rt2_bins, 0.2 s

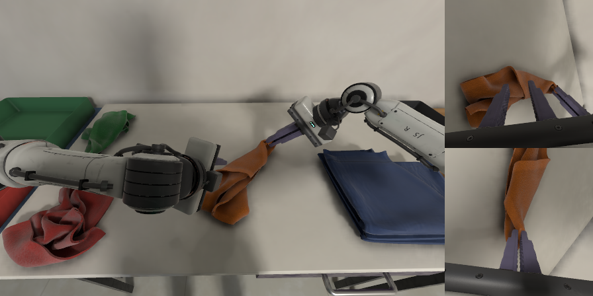R 576 -163 878, 30 53 -79, 46 65 61, 5. L 428 10 911, 61 -28 -74, 68 -31 67, 39. Base. Head 0 46. Camera 151 0 1284, 70 0 -72, 0 -100 0

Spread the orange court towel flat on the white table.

0 128 128 128 128 128 128 243 132 126 124 126 125 128 178 128 128 128 128 128
